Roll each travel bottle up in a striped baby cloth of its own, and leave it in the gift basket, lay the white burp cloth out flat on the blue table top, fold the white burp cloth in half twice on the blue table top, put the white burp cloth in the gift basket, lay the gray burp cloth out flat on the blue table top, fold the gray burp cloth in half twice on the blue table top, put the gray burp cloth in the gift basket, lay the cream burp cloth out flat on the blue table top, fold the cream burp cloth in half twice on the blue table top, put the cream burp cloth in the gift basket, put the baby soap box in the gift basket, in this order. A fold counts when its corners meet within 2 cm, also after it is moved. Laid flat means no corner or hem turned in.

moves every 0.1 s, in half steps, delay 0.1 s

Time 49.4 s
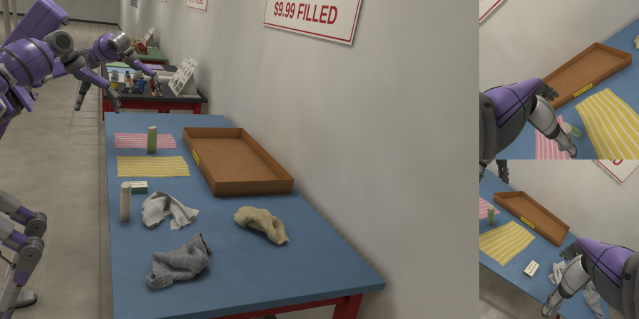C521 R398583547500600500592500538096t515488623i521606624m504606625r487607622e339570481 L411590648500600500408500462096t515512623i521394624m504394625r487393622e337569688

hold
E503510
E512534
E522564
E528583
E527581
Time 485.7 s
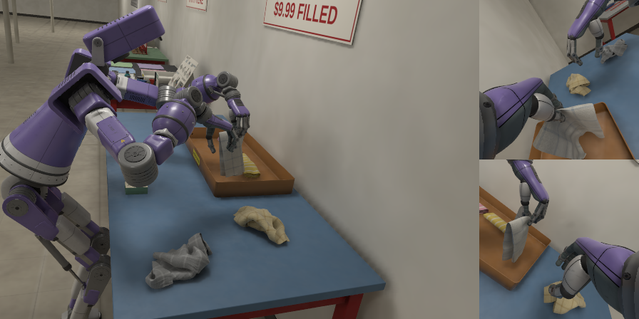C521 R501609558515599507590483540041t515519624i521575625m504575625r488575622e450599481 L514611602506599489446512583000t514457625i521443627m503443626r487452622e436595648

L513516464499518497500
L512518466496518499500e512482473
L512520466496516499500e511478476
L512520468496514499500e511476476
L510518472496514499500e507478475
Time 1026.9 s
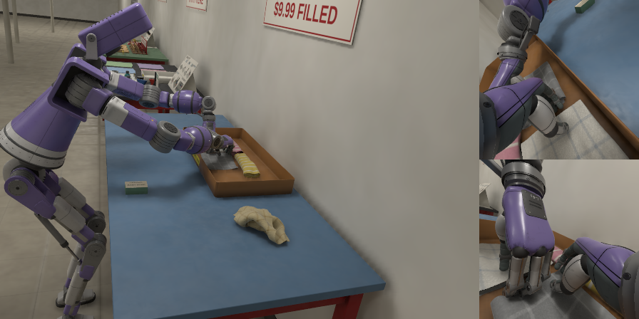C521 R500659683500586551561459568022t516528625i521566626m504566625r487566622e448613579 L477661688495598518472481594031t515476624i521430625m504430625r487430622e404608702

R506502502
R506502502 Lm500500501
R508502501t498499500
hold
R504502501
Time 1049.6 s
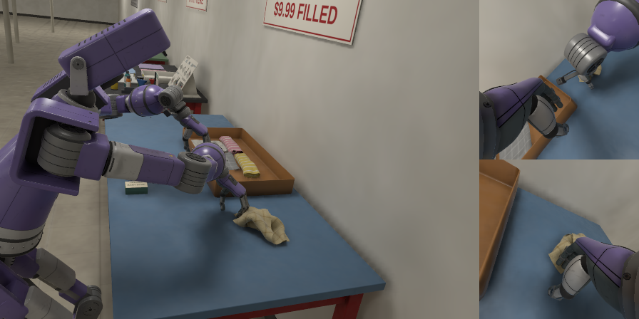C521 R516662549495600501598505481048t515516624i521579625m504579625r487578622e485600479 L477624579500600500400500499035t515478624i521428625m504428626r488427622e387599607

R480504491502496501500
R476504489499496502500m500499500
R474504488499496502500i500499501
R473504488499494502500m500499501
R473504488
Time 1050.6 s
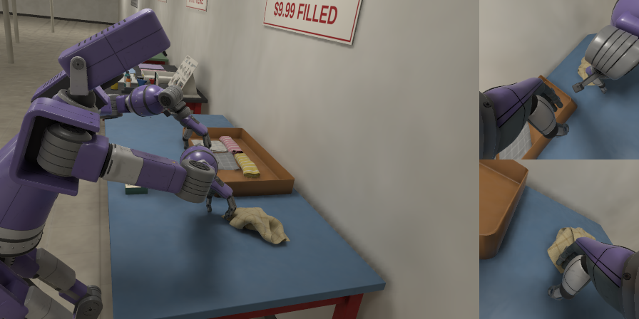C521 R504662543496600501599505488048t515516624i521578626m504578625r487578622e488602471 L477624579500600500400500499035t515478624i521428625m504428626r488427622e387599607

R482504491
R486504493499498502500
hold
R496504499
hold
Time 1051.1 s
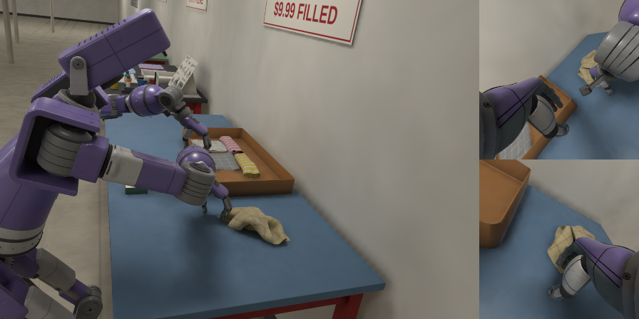C521 R501662542495600500599505490047t515516624i521578626m504578625r487578622e488603470 L477624579500600500400500499035t515478624i521428625m504428626r488427622e387599607

Ri499499499
hold
R496504499502498501500i500499500
R495504496
R493504491499496502500i501501501
R487504489499494502500i500501500
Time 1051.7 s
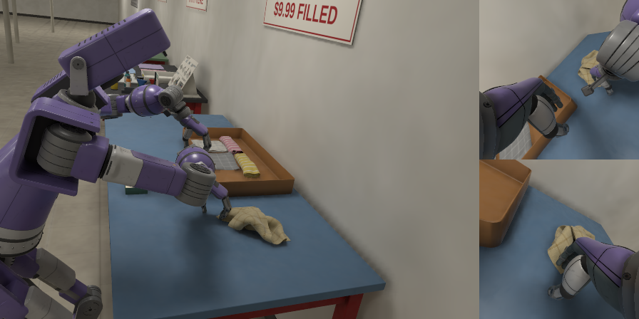C521 R500663541495600500600505492047t515516624i521578625m504578625r487578622e489603468 L477624579500600500400500499035t515478624i521428625m504428626r488427622e387599607

R482504485499492502500
R480504480499492502500
R479504477499492502500m500500501
R479504477499490502500
R479504477499490502500
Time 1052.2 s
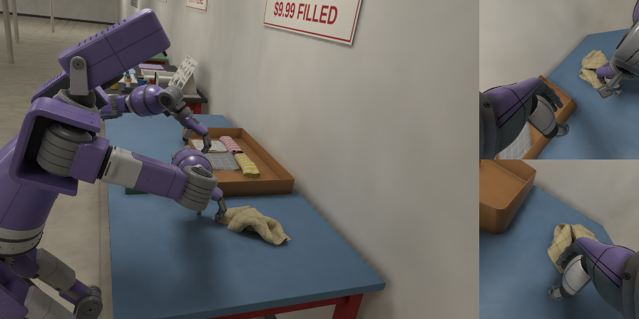C521 R495662536495600500600505500047t515516624i521578625m504578625r487578622e491603463 L477624579500600500400500499035t515478624i521428625m504428626r488427622e387599607

R478504479499490502500m500501500
R478504479499492502500
R479504477500490500500
R479504477500490500500
R478504479499490502500
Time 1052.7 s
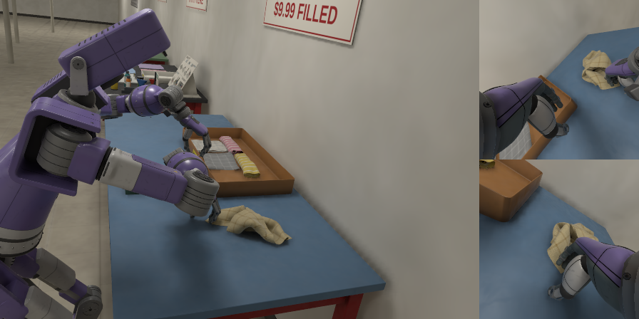C521 R490663531496600500600504508048t515516624i521578625m504579625r487578622e492604458 L477624579500600500400500499035t515478624i521428625m504428626r488427622e387599607

R480504480499492502500
R482504480499492502500m500499501
R485504484499494502500
R489506490499496502500
R494506493499496502500
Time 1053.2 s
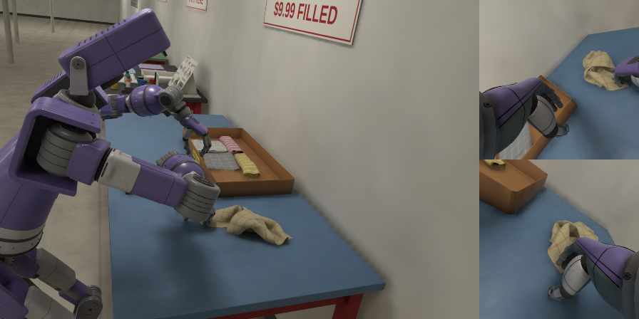C521 R487663527496600500599504514048t515516624i521578625m504578625r487578622e492604454 L477624579500600500400500499035t515478624i521428625m504428626r488427622e387599607

R495506496
Rm499499500
hold
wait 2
Rm500500501 B496499500
B486498500
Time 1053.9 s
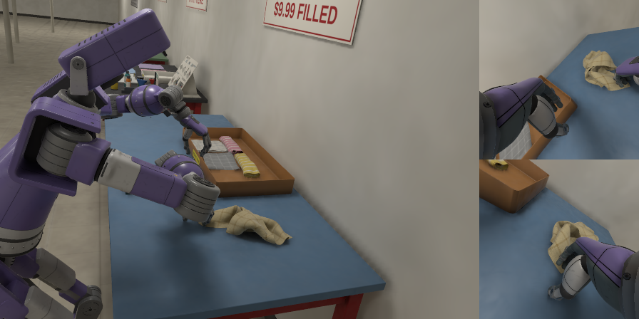C521 R486663527495600499599505515047t515516624i521578625m504578625r487578622e492604453 L477624579500600500400500499035t515478624i521428625m504428626r488427622e386599606

B472497500
Ri501500501 B458495500
B447494499
Ri501499500 L494498498500500500500 B440493499
L498498499 B437492500
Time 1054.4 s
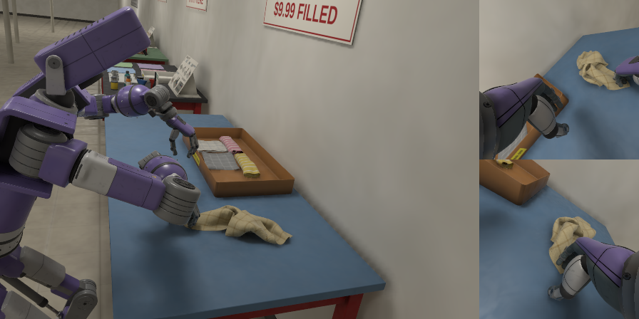C521 R469662518496600499599504515048t515516624i521579626m504579626r487578622e472604443 L460624570500600500400500499035t515478624i521428625m504428626r488427622e367599596

B437492500
Rm500499500 B443493499
R500506500 B451494499
Ri499500500 B461495500
B474497500
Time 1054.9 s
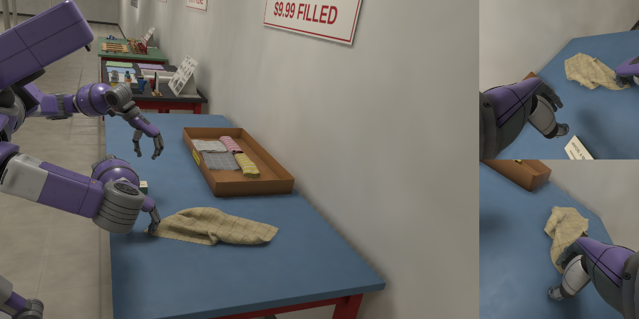C521 R442663504496600499599504515047t515516624i522578625m504578625r487578622e447605430 L433624556500600500400500499035t515478624i521428625m504428626r488427622e341599583

Ri499500500 B489499500
hold
hold
Ri500502500
Rm500503501
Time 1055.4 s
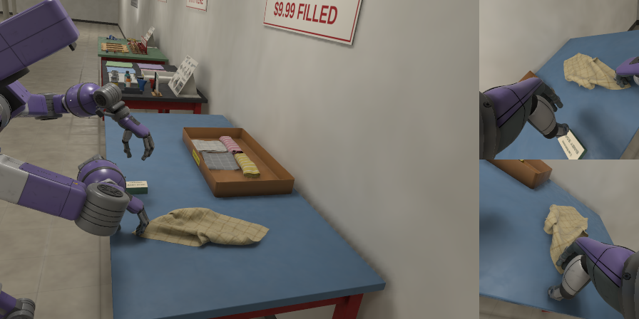C521 R438663502495600499599505515045t515516624i520576625m504576625r487578622e444605429 L429624554500600500400500499035t515478624i521428625m504428626r488427622e339599582

Ri501503501
Ri501503501m500503501
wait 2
R500490500500500500500 L501506496500498500500i500499500m500499500
R501480498i501503500m500503501 L502512490500496500500t500501500r500499500
R504468495i500501500m500501500 L502522482500492500500i500499500m500499500
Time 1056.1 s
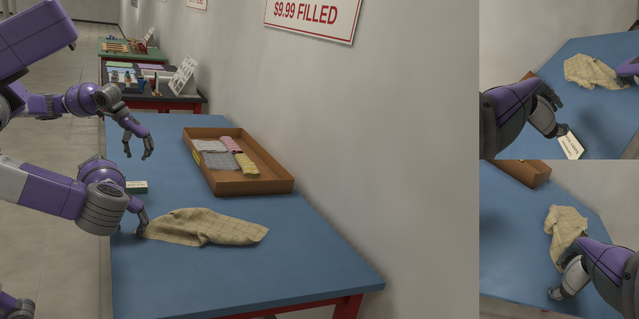C521 R438661502496600500599504515048t515516624i521579626m504579626r487578622e444604429 L429624553500600500400500498035t515478624i521428625m504428626r488427622e339600582

R505458491i500498500m500498500 L503528474500488500500t500502500i500498500m500498500r500498500
R512452479500494500500m500498499 L506534466499484502500
R521452467501490498500t500501500r501499500 L508536460499484502500
R526458456501486498500m500499500e516462440 L512532455500484500500
R529464451501484498500i500498500e512460432 L511528457500484500500t500502501i500499500m500499500r500499500
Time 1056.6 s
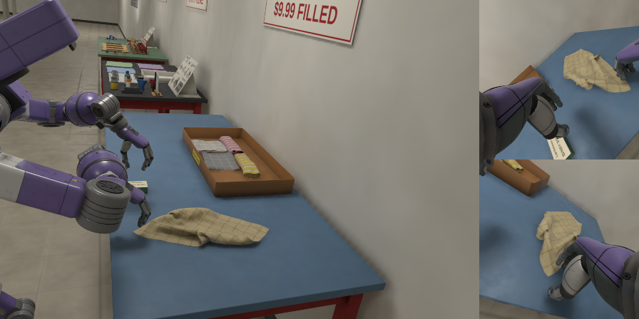C521 R441650496496600500598504519047t515516624i521578626m504578625r488578622e448597420 L430632545499600500401499486039t515480624i521426626m504426626r488425622e346608579

R532470448499482497500i500499500m500499500 L511526459500486500500
R532474448499482496500t500501500i500498500r500499500 L510526461499486502500i500499500m500498500r500498500
R532476448501482496500i500500499 L511526457499486502500t501501500i500499500m500499500
R532478446501484496500i500499500 L512526455501486503500i500499500m500499500
R532478446501484498500t500501500m500499500 L513528452502486501500
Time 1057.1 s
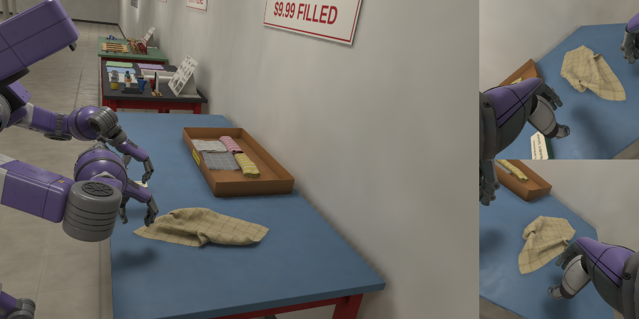C521 R450643483500600500594500535044t515517625i521576625m504577625r488577622e447590399 L433639534498600499404498473043t515482625i521424626m504424626r488423622e356617572

R531478443501484498500m500499500r500499500e478476415 L515532448499486502500i500499500m500499500r500499500
R531480443501484496500t500506499i500497499m500498499e472474418 L516532444499486502500t500501500
R531482443501486496500t500502500i500499500m500498500r500498500e469478423 L516530444499484502500i500499500
R531484443503486497500t500504500i500497500m500499500e463482427 L519532443499484502500
R531484443503486497500t500499500i499500500m500499500 L519530441499486502500i500499500m500499500r500499500
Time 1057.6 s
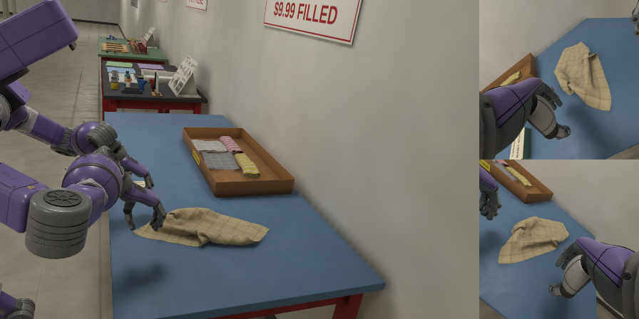C521 R458637468503600501588497548039t515520624i521574626m504575625r488575622e439584377 L437647520497600498408497460045t515483625i521423626m504423626r488423622e368626561

R531486445501488496500m500499500 L519528441500486500500
R529488444501488498500t500499500r500499500 L517528442499486502500t500501500i500499500
R527492450501490498500 L515526448499488502500
R521494459503492497500i501499500 L514520456499490502500
R515496469503494499500 L512516466500494500500e521506471
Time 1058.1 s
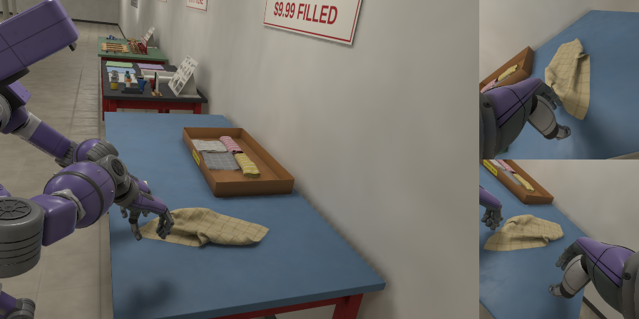C521 R465634454505600503582494557039t515520624i520574625m504574625r488574622e429582363 L442655506496600498414495449047t515484625i521422626m504422626r488422622e377632547

R512498479501496498500 L508510477500496500500
L504506489
R503500497500498500500
hold
hold
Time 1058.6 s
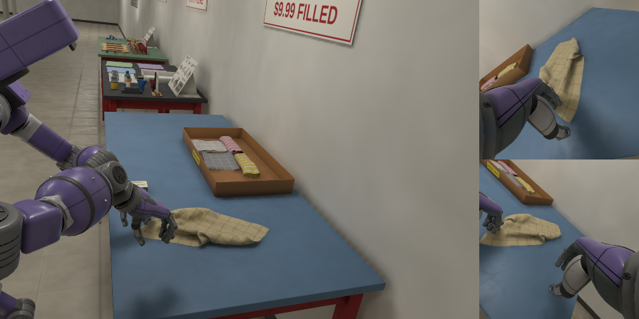C521 R468634450506600504580493560038t515520624i521573625m504574625r488574622e426581360 L443657501496600497416495447047t515484625i521422626m504422626r488422622e379633545

L500502500
L501506498
L501510498
L501512498
L501514498
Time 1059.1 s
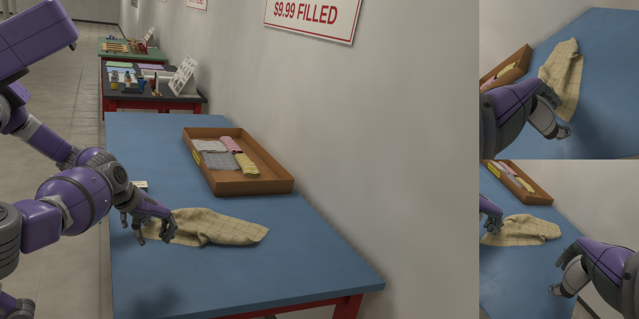C521 R468634450506600504580493559038t515520624i521573625m504574625r488574622e426581360 L443658501495600497415495447047t515484625i521422626m504422626r488422622e379633544

L503516499
L503516497
L501514496
L501510498
L500508500
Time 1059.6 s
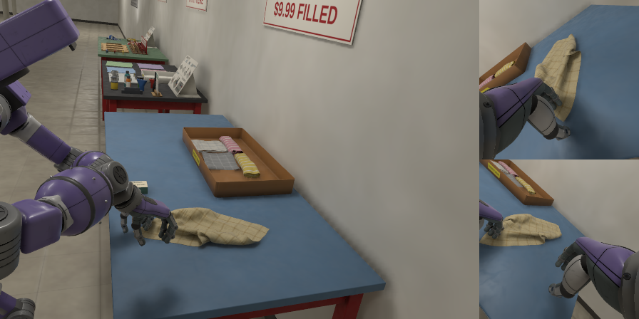C521 R468634450506600504580493559038t515520624i521573625m504574625r488574622e426581360 L444662501496600497416495447047t515484625i521422626m504422626r488422622e378634544

hold
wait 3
L500502500
L500504500
hold
hold
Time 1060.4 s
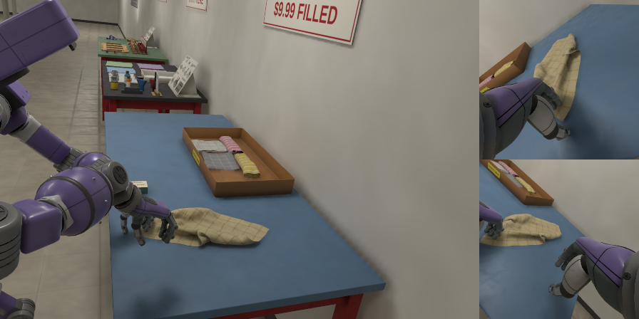C521 R467634450506600504580493559038t515520624i521573625m504574625r488574622e427581360 L444663501496600498415495447047t515484625i521422625m504422625r488422622e377635544

hold
L500504500
hold
Lm501499500
hold
R500500500
L496504501
L493504502m500499500
L486504503500502500500
L481504506500504500500
L474504508500506500500
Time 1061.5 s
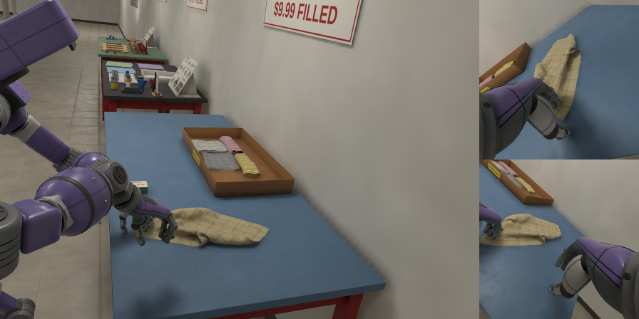C521 R467634450506600504580493559038t515520624i521573625m504574625r488574622e426581360 L442663501497600498415496448048t515484625i521421625m505421625r488422622e375635545

L469504510502506501500
L466504511503506499500m499500501
L466506511501506498500
L469504510501506498500
L467506509500506500500i499501499
